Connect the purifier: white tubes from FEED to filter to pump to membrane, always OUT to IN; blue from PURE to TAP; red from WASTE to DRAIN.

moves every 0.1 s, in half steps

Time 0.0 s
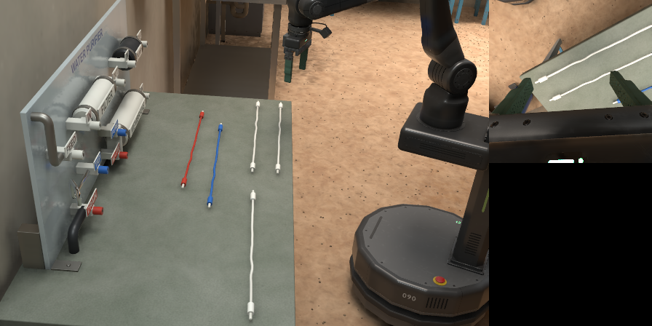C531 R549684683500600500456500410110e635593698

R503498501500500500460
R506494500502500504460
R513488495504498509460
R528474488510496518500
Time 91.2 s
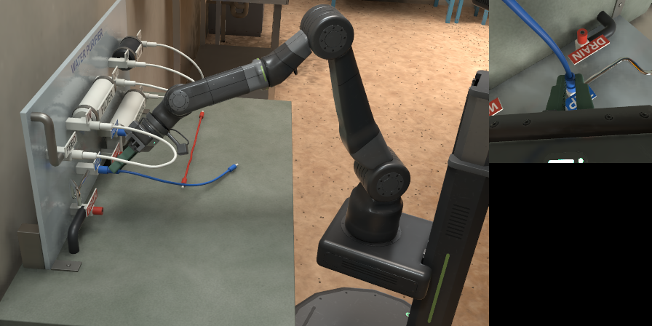C531 R432696554433566467494450413012e552612574

R490498502499502503500
R496498502500500500500
R503496501500500500500
R505498502
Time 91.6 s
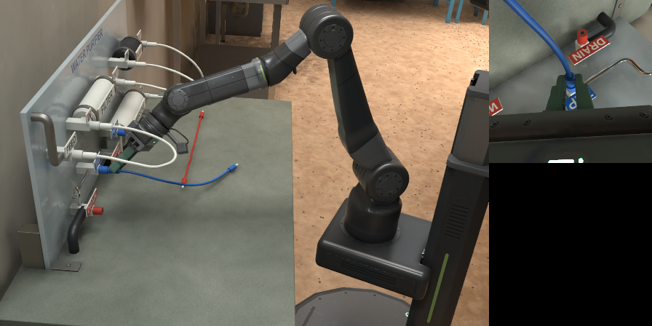C531 R432696554434567467494450413012e552611575

hold
R505496502
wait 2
R505498502500500500518
R503498501
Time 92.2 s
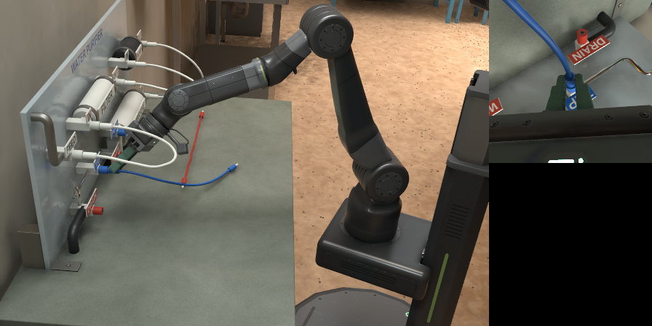C531 R432696554433566467494450413012e553611575

hold
hold
hold
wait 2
R511488506
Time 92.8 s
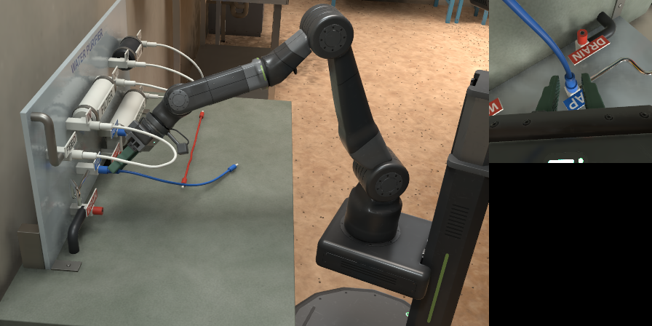C531 R432696554433567467494450413030e553611575

R523478514499502498500
R536468530501508493500
R545464546504516488500
R548472562505530481500
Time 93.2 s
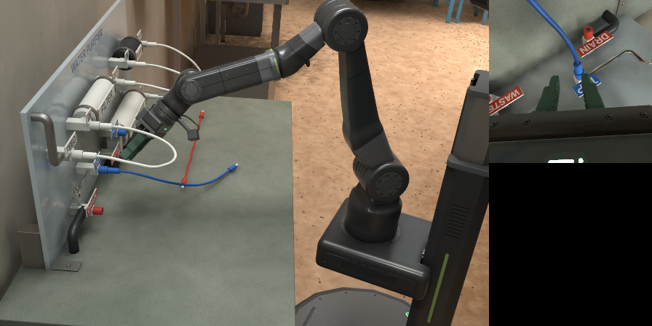C531 R440690562435572473483452414030e560608576

R547486571504542474500
R548500573503550471500
R550506572503556471500
R556514566504560472500
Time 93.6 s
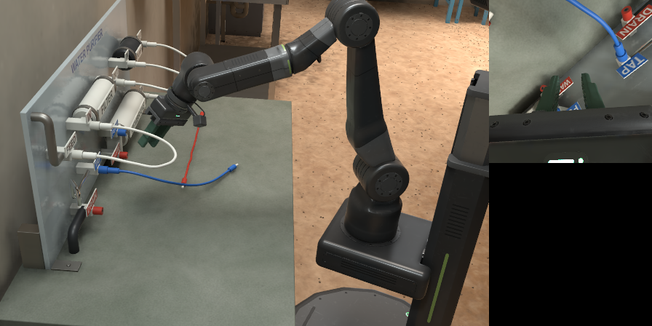C531 R450690577447585498442462427030e566605578

R561518559505562476500
R570524553508562477500
R573526550509564479500
R575528545509564481500
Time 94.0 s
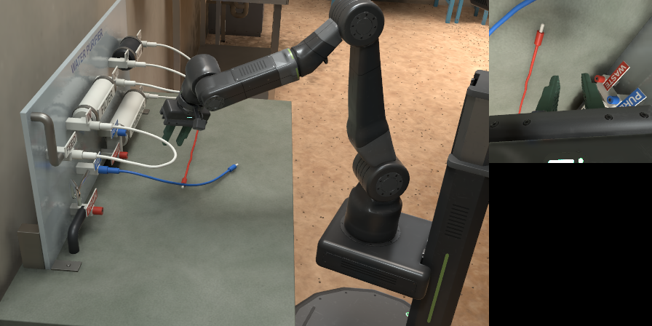C531 R465695589466591523411477462030e569605577

R578528541510566483500
R577526539510568483500
R577526539512568482500
R578524537513568484500
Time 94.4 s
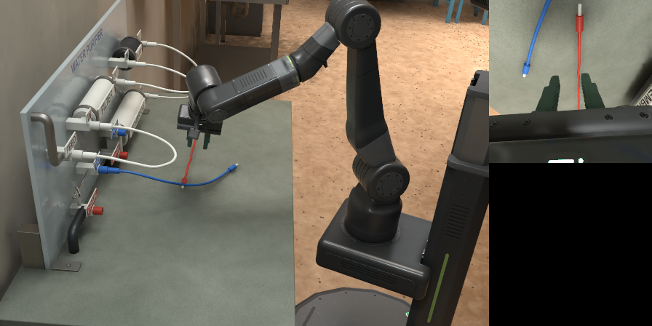C531 R482701597495591541401490509030e567605576

R577522535513568484500
R575520534511568485500
R569520530511566485500
R559518523509556485500
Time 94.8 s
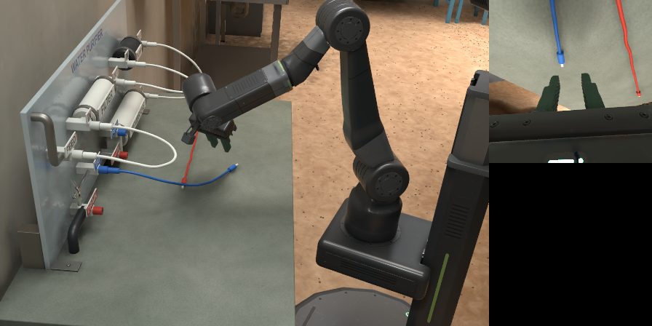C531 R497705604526586543416498555030e561607577

R546518517506544489500
R528520510503526492500
R510520504500512496500
R502512499
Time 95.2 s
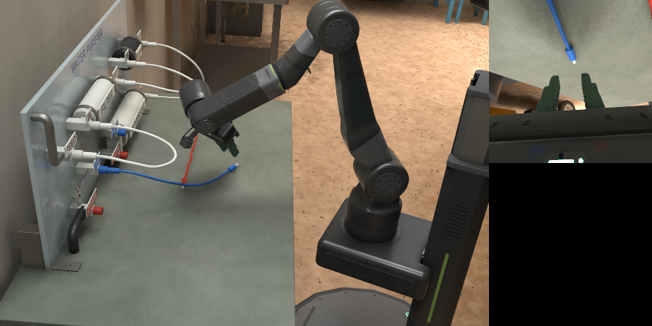C531 R501710606538584540427500568030e556609578

hold
hold
R503500501
R503502503502500499500
R509516511505508496500
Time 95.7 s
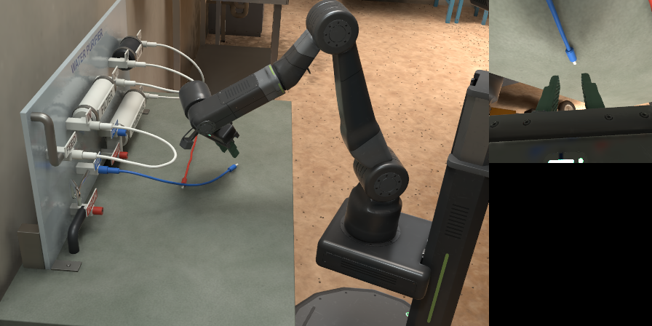C531 R502710606538584540427500568030e556610577

R514536518508514494500
R513550516508510494500
R508554508505506496500
R503542503
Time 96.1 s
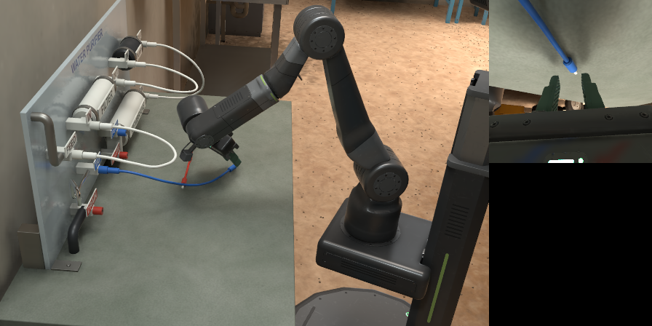C531 R504720608544580541432500574030e548614577

R500528500
R502516499
R502508499
hold
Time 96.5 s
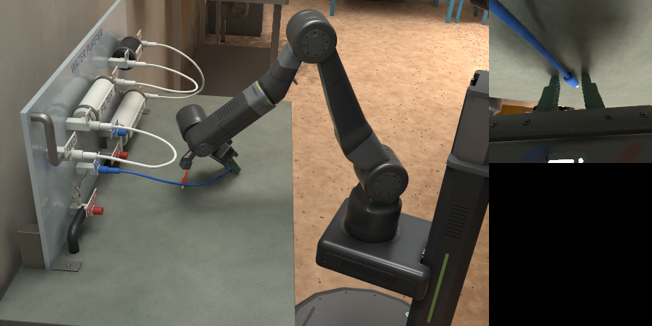C531 R504724608545580541433500574030e545615577

hold
R501498502500500500470
hold
hold
hold
